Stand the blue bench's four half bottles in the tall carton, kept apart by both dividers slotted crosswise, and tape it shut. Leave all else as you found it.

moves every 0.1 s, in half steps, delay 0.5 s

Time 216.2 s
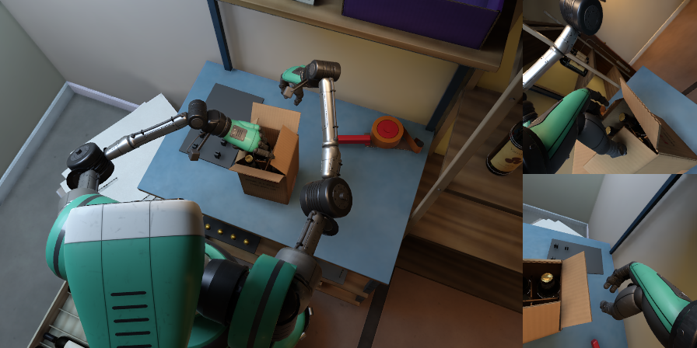C566 R501786433496599489440507580023t515528625i523565626m506566626r490540566l478539559e519747338 L475786389527595513411519541057t515503624i515406625m507456574r491460566l479461560e363764374

L496538501507496512500t503507500
L496536501506496511500t504507500i501500500
L498530501503498508500t505506500
L497524502t505502500
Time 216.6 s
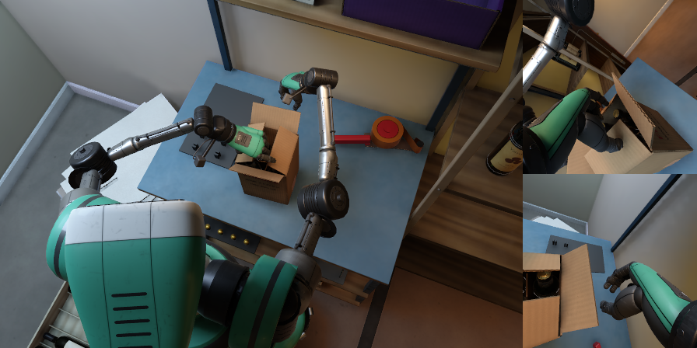C566 R501792434497599490440506580023t515528625i523565626m506566626r490540566l478539559e517749338 L476791389519596520409510540047t513493625i515406625m507456574r491460566l479461560e365764375

Lt504495501i501504501m500500499r500500499l500500499
Lt504489501i501508501m500500497r500500497l501500497
Lt504487501i501510501
Lt504485501i501512501m500500497r500500497l501499497
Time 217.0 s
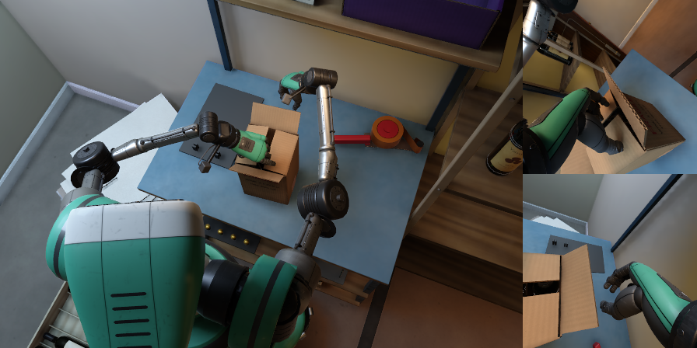C566 R501792434497599490440506580023t515528625i523565626m506566626r490540566l478539559e517749338 L475796389511596525408501538052t511499625i515407626m507456574r491460566l479461560e367764375

Lm500500497r500500497l501500497
R502502503 Lt503491500i500504500m500500497l500500498
Lt503495500i500498499m500500497r499500497l500500498
Lt503498500i500496499m500500497r499500497l500499498
